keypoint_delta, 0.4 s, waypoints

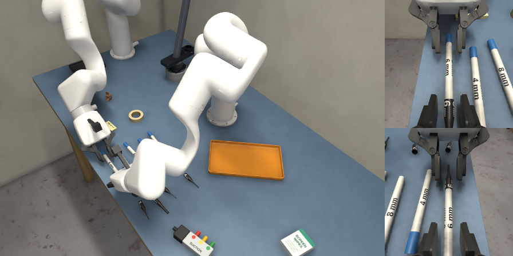R -288 867 715, 50 60 -63, -79 0 -62, 28. L -213 861 620, -47 66 59, 79 0 62, 28. Camera 1702, 2 72 70, 100 -2 0

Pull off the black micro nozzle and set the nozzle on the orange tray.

R502506498479501482522501517 L496510506499501500499501500
